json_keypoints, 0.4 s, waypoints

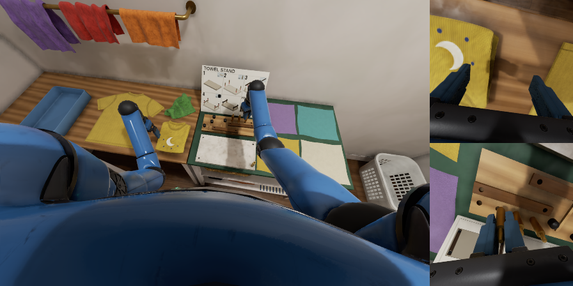R 649 -112 100, 0 0 -100, -49 87 0, 15. L 440 435 106, 0 0 -100, 0 100 0, 94. Base. Head 8 64. Camera 93 9 824, 43 6 -90, 14 -99 0
{"right": {"points": [648.2, -112.0, 220.4, 657.3, -127.1, 100.4, 639.9, -96.5, 100.3]}, "left": {"points": [440.0, 435.2, 225.6, 439.8, 492.2, 105.6, 439.8, 378.2, 105.7]}, "base": [0.0, 0.0, 0.000], "head": [0.139, 1.118]}

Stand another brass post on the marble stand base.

{"right": {"points": [573.1, -81.6, 221.4, 578.0, -90.1, 101.4, 568.1, -72.5, 101.5]}, "left": {"points": [439.4, 435.2, 225.9, 439.3, 492.2, 105.9, 439.4, 378.2, 105.9]}, "base": [-0.1, 0.1, 0.000]}
